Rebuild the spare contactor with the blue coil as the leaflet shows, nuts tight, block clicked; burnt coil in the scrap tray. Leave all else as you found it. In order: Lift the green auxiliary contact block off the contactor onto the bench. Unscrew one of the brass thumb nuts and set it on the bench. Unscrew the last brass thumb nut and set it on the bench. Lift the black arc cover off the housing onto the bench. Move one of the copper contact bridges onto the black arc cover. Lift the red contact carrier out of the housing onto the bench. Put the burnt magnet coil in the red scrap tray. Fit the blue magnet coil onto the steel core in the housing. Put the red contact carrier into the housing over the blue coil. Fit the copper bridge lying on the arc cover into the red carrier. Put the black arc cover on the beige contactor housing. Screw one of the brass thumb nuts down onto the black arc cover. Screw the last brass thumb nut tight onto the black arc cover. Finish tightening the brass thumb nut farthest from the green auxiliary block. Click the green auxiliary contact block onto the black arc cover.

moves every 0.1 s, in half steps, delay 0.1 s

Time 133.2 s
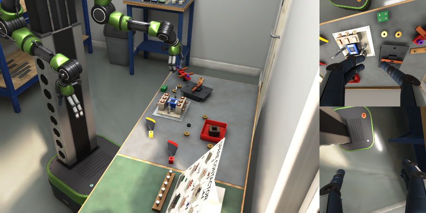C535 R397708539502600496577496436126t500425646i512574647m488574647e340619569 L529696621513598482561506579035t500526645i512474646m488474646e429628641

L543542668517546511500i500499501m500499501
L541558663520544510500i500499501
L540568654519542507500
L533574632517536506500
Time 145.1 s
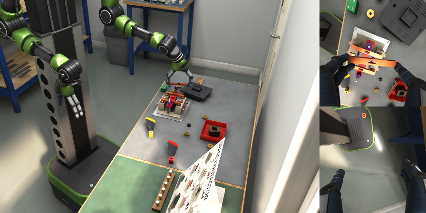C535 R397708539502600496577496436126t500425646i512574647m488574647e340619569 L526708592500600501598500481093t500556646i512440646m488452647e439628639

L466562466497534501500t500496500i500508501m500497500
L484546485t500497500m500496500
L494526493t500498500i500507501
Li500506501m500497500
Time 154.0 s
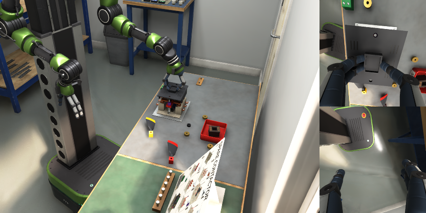C535 R397708539502600496577496436126t500425646i512574647m488574647e340619569 L521709589496600500594504467032t500525644i512475646m488475646e437628640

L499526502
L497528501
L497528501
L500520500
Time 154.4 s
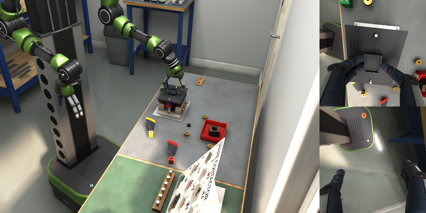C535 R397708538502600496577496436126t500425646i512574647m488574647e340619569 L521714589495600500594505468032t500525644i512475646m488475646e439628639

L500512500
hold
hold
hold
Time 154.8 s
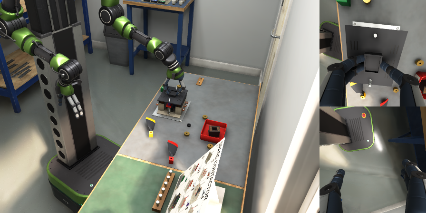C535 R397708539502600496577496436126t500425646i512574647m488574647e340619569 L522715589496600500594504467032t500524644i512475646m488475646e440628638

L497502501t500487496i500512496m500512496
Lt500496499i500504499m500504499
Lt500501500i500499500m500499500
L497500501t500502500i500498500m500498500
L497486501t500503500i500497500m500497500
L499468504500496500500t500499501i500502500m500502500
L502456511500470500500t500491498i500509498m500509498
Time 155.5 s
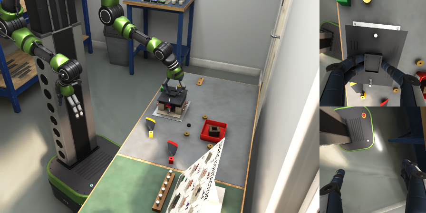C535 R397708538502600496577496436126t500425646i512574647m488574647e340619569 L521714589495600500594504468038t500527645i512472647m488472647e439628639

L502456522500440500500t500483495i500515496m500514496
L507464533500406500500t500482494i500515496m500515496
L508474540500382500500t500506503i500496502m500496502
L513484545500368500500
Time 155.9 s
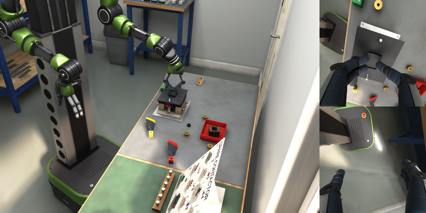C535 R397708539502600496577496436126t500425646i512574647m488574647e340619569 L522708593495600498600505504007t500511640i512487643m488486643e438628639

L512490547503362499500
L514496548503360499500
L512498547502360501500m500499500
L511500549500360500500
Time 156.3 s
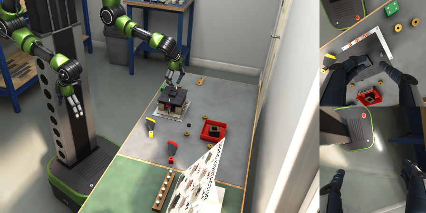C535 R397708539502600496577496436126t500425646i512574647m488574647e340619569 L524706599498600495574505567030t500524646i512477647m488477647e442628637

L510502547498360499500
L509502548497360497500
L509504548497360497500
L509506548495362496500
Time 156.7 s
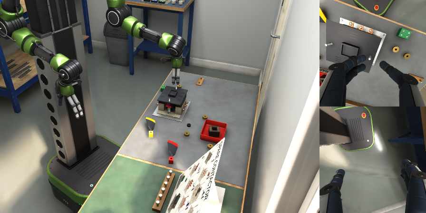C535 R397708538502600496577496436126t500425646i512574647m488574647e340619569 L526707607503600494501506600031t500524646i512477647m488477647e450628632

L509508548491362495500
L508510548491362495500
L509510548491362496500
L510510547491362501500
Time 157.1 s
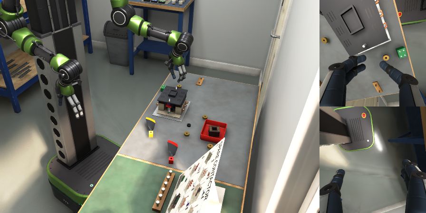C535 R397708538502600496577496436126t500425646i512574647m488574647e340619569 L528708615511599495428511569031t500524646i512477647m488477647e456627632

L509512548492362503500
L512514547493362506500
L512516547493362508500
L510518547493362508500
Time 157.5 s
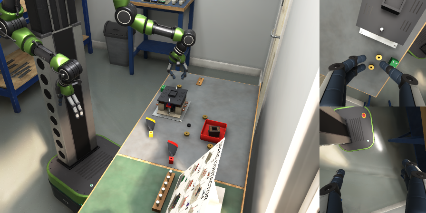C535 R397708539502600496577496436126t500425646i512574647m488574647e340619569 L530711624511599501402511484031t500524646i512477647m488477647e460627636

L508520546493362508500
L508522546495362507500
L510524547498362506500
L509528548499362504500
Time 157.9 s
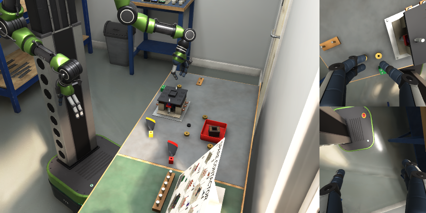C535 R397708539502600496577496436126t500425646i512574647m488574647e340619569 L532714632504600504444506417031t500524646i512477647m488477647e459627639

L508534546499364502500
L508542541500374500500
L505548536500392500500
L503546525501426498500
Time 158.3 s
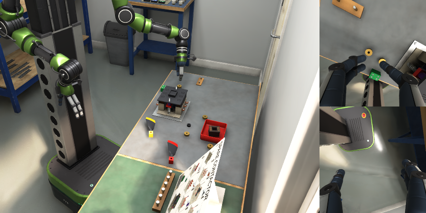C535 R397708539502600496577496436126t500425646i512574647m488574647e340619569 L534720639499600505510505401031t500524646i512477647m488477647e455627640

L501540515501458498500
L500528506
L501516503501494498500
L500508500
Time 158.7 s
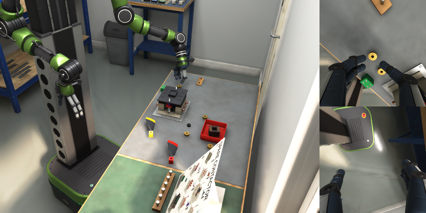C535 R397708539502600496577496436126t500425646i512574647m488574647e340619569 L535727643498600504543505410031t500524646i512477647m488477647e455627640

hold
hold
L498498499
hold
hold
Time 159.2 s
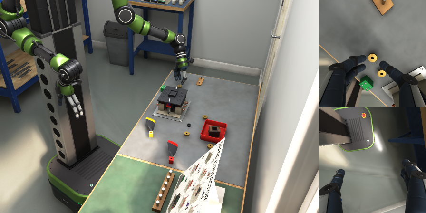C535 R397708539502600496577496436126t500425646i512574647m488574647e340619569 L535728643498600504544505410031t500524646i512477647m488477647e456627640

L498514499
L496530499
L496542499
L496544500t500495500i500505500m500504500
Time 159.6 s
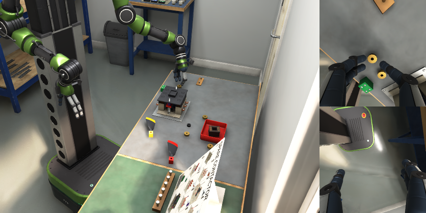C535 R397708539502600496577496436126t500425646i512574647m488574647e340619569 L535731642498600504543505410031t500524646i512477647m488477647e457627641

L497538501t500494500m500505500
L497530501t500494500i500506500m500505500
L500518500t500495500i500505500m500505500
Lt500498499i500502499m500501499
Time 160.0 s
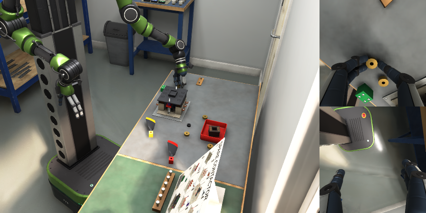C535 R397708539502600496577496436126t500425646i512574647m488574647e340619569 L534737643498600504543505410021t500519646i512482647m488481647e462626642

L498502499t500494497i500504498m500504498
Lt500491496i500507497m500507497
Lt500490496i500508497m500508497
Li500507498m500508498
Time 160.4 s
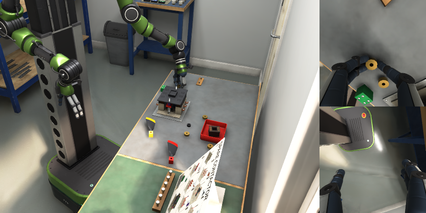C535 R397708539502600496577496436126t500425646i512574647m488574647e340619569 L534738642498600504543505410018t500517645i512483646m488482646e463626642

L498488499
L498468499
L495438485
L489406462500498500500
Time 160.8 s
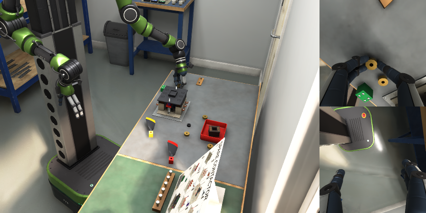C535 R397708539502600496577496436126t500425646i512574647m488574647e340619569 L534735642498600504543505410018t500517644i512483646m488481646e462626642

L480388428500494500500
L471388397500492500500
L463400373500490500500
L460414357500488500500
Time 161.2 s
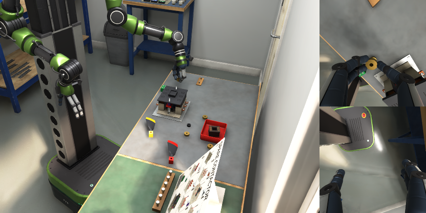C535 R397708539502600496577496436126t500425646i512574647m488574647e340619569 L531718630498600505546505411018t500517644i512483646m488481646e447628638

L459428348500486500500
L459440343498486499500
L458454341498486499500
L457468338498486499500
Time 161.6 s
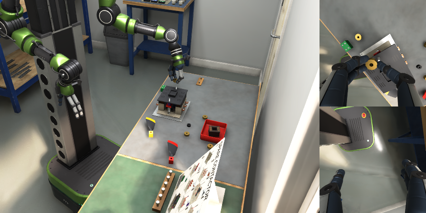C535 R397708539502600496577496436126t500425646i512574647m488574647e340619569 L524706604498600505553506415018t500517644i512483646m488481646e436628638

L460488346498488499500
L464510364496490500500
L472528399496492500500
L484536440
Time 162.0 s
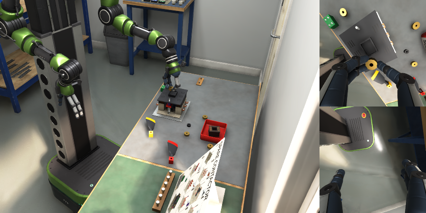C535 R397708538502600496577496436126t500425646i512574647m488574647e340619569 L517705577497600505559505420018t500517644i512483646m488481646e440628638

L493532474
L497522492
hold
L497504501
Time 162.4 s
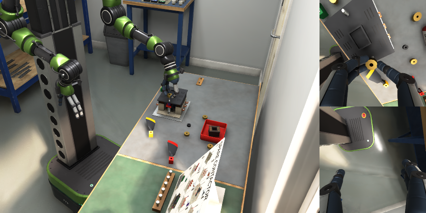C535 R397708538502600496577496436126t500425646i512574647m488574647e340619569 L516710574497600504560505420018t500517644i512483646m488481646e442628637

hold
hold
L501502498
L503506499
L503512499t500492498m500509497
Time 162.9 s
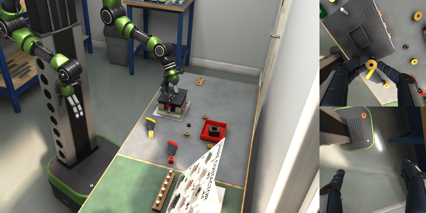C535 R397708538502600496577496436126t500425646i512574647m488574647e340619569 L516710574497600504560504420018t500517644i512483646m488481646e442628637

L500518500
L499522502
L497522501
hold
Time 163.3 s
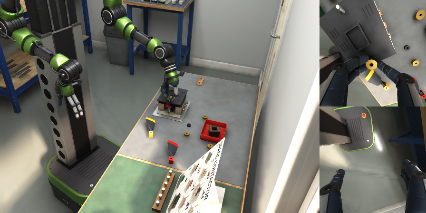C535 R397708539502600496577496436126t500425646i512574647m488574647e340619569 L517713574497600504560505420018t500517645i512483646m488482646e443628636

L500506500
hold
hold
L497504501502534501500t500490496i500509497m500510497
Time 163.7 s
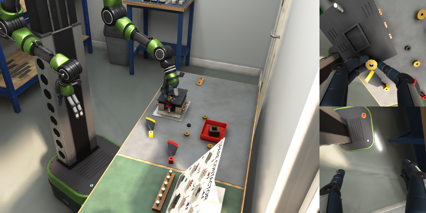C535 R397708539502600496577496436126t500425646i512574647m488574647e340619569 L517714574497600504560504420018t500517645i512483646m488482646e443628636

L496504500502570501500t500486495i500511496m500513496
L496504500502602501500t500486494i500512496m500513495
L494504500500626500500t500485494i500512496m500514495
L493504502499642502500
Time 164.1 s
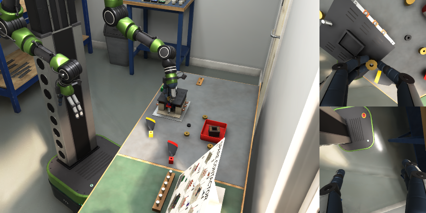C535 R397708538502600496577496436126t500425646i512574647m488574647e340619569 L516714574499600506525506403017t500517645i512484646m488482646e445628634

L493504502499652502500
L495502502499654502500
L495502502499654502500
L497502503499654504500
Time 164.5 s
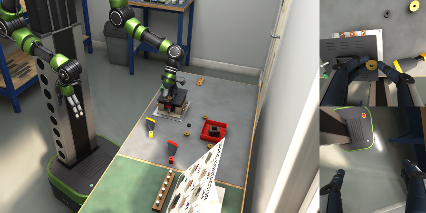C535 R397708538502600496577496436126t500425646i512574647m488574647e340619569 L516714574504600505442506419017t500517645i512484646m488482646e454627629

L496502505500654504500
L498502506501654503500
L499502504501654503500
L499502504502654501500
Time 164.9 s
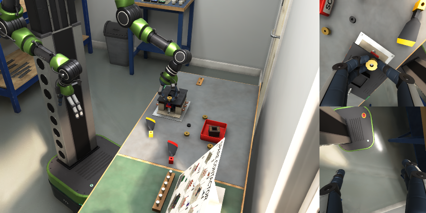C535 R397708538502600496577496436126t500425646i512574647m488574647e340619569 L516714574506600500400506494017t500517645i512484646m488483646e464625622

L500502504504654501500
L500502504502654501500
L501502503502654501500
L501502503502654501500
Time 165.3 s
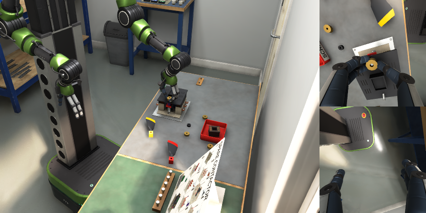C535 R397708539502600496577496436126t500425646i512574647m488574647e340619569 L516714575504600495433506574017t500517645i512484646m488483646e466623616

L502502501503656499500
L502502501503656499500
L502502501503656499500
L503502499501654498500
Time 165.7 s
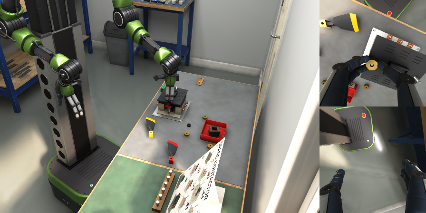C535 R397708539502600496577496436126t500425646i512574647m488574647e340619569 L516714575498600495527506596017t500517645i512484646m488483646e458625619

L503502499501654498500
L501502498501654498500
L501502498501656498500
L499502497499650497500
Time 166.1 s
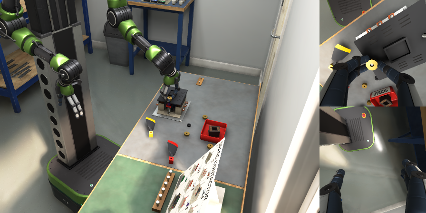C535 R397708539502600496577496436126t500425646i512574647m488574647e340619569 L516714575495600498587506549017t500517645i512484646m488483646e451627626

L499500497499638497500
L497500497499624497500
L499500497499598497500t500491497i500506498m500507498
L498496499499560497500t500499500i500501500m500501500
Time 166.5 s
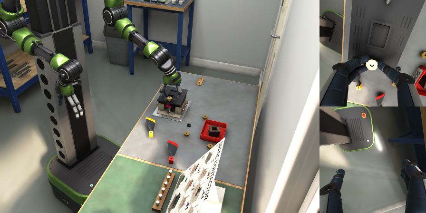C535 R397708539502600496577496436126t500425646i512574647m488574647e340619569 L517714574495600503594506466017t500517645i512484646m488483646e444628635

L498494499498528499500t500501500i500499500m500499500
L497494501t500503500i500498500m500498500
Lt500503500i500497500m500496500
Lt500503500i500497500
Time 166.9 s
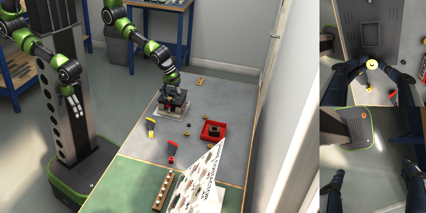C535 R397708538502600496577496436126t500425646i512574647m488574647e340619569 L516714574495600503589505455023t500521645i512482646m488480646e443628636

Lm500498500
Lt500502500i500497500m500498500
L498498499500496500500t500502500i500497500
L497500501500468500500
L499500502500434500500i500498500m500499500
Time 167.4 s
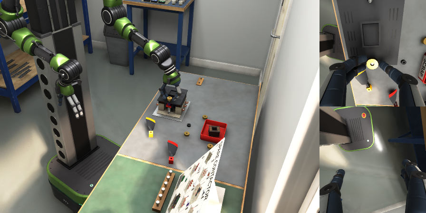C535 R397708538502600496577496436126t500425646i512574647m488574647e340619569 L516714574495600503589505455029t500524645i512478646m488477646e443628636

L499500502501404498500
L501498503501380498500
L499498502501362498500
L502498501501350498500
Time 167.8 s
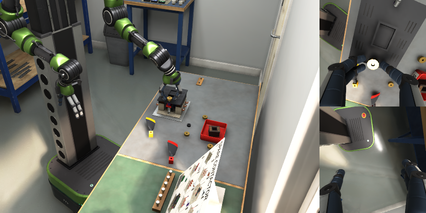C535 R397708539502600496577496436126t500425646i512574647m488574647e340619569 L516714575494600500600506501031t500525645i512476646m488477646e445628633

L500498500501346498500
L499498502501346498500
L497498501500348500500
L497498503502348501500
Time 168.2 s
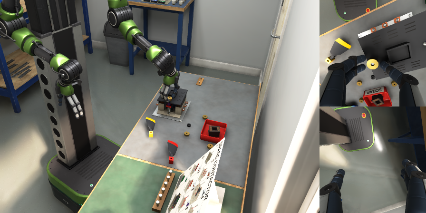C535 R397708538502600496577496436126t500425646i512574647m488574647e340619569 L516714574497600495563505578031t500525645i512476646m488477646e453627624

L497498503501348503500
L497498501501348503500
L497498501499346502500
L496498499500348500500
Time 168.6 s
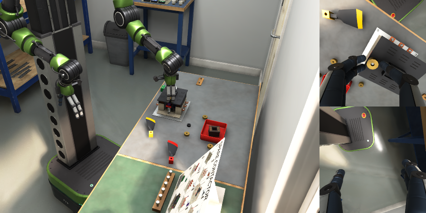C535 R397708538502600496577496436126t500425646i512574647m488574647e340619569 L516714575502600495479505598031t500525645i512476646m488477646e462624616

L496498500499348502500
L497498501499348502500
L497500501499346502500
L497500501499346502500
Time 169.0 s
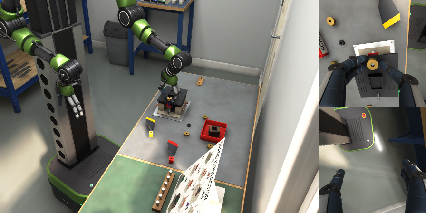C535 R397708538502600496577496436126t500425646i512574647m488574647e340619569 L516714574505600498411506544031t500525645i512476646m488477646e467623617

L498498499499348502500
L498498499499348502500
L500498500498348499500
L500500500498348499500t500495498i500504499m500503499
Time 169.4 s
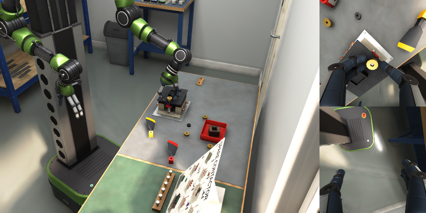C535 R397708539502600496577496436126t500425646i512574647m488574647e340619569 L516714574504600503415505448031t500525645i512476646m488477646e459626626

L499502502498348499500t500499500i500501500m500499500
L499502502498348499500t500494498i500504499m500504499
L499502502499350497500t500498501i500503501m500503501
L500500500499362497500t500497501i500504501
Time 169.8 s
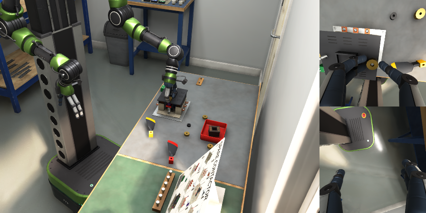C535 R397708538502600496577496436126t500425646i512574647m488574647e340619569 L516714574500600506477506403027t500522645i512478646m488478646e451628631

L501500498499376497500t500503501i500504501m500503501
L501498498497400497500i500505500m500505500
L501498496497438497500t500496499i500503499m500503499
L499498497498484499500t500488496i500506497m500507497
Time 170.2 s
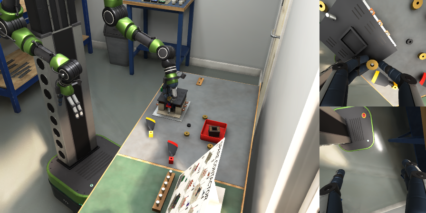C535 R397708538502600496577496436126t500425646i512574647m488574647e340619569 L516714574497600505550506413023t500522645i512483647m488482647e444628635

L498500499500536500500t500483494i500511496m500511496
L498500499502576501500t500485494i500512495m500512495
L496498500502608501500t500488496i500511496m500510497
L496498500500630500500t500490497i500509497m500508498
